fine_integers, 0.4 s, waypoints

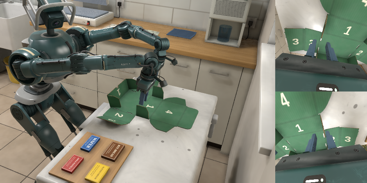R 601 -86 93, -11 0 -99, -1 -100 0, 29. L 575 121 98, -13 0 -99, -1 -100 0, 30. Base. Camera 959 -1081 748, -32 81 -50, 92 39 5
60090,-8599,9315,-31364,82,1726,2920,57528,12122,9813,31323,-127,-2054,2995,0,0,0

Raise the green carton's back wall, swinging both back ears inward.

59733,-9082,7232,-31475,372,1655,1620,57568,11767,9728,31334,-398,-2041,2995,16,-10,-4
